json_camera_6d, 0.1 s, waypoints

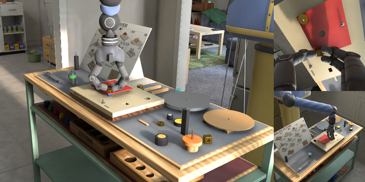R -107 -6 1285, -3 94 34, 98 -3 18, 11, tips 0 -19 158, 15 14 160, -15 16 160. Base. Camera 500, 3 -94 -33
{"arm": {"position": [-0.107, -0.006, 1.285], "rotation": [-0.179, -0.336, 0.925, 0.983, -0.032, 0.179], "gripper": 0.011, "thumb": [0.000, -0.019, 0.158], "index": [0.015, 0.014, 0.160], "middle": [-0.015, 0.016, 0.160]}, "base": [0.000, 0.000, 0.000]}

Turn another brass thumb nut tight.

{"arm": {"position": [-0.105, -0.004, 1.286], "rotation": [0.057, -0.336, 0.940, 0.998, 0.050, -0.042], "gripper": 0.000, "thumb": [0.000, -0.012, 0.155], "index": [0.015, 0.008, 0.156], "middle": [-0.015, 0.009, 0.156]}, "base": [0.000, 0.000, 0.000]}
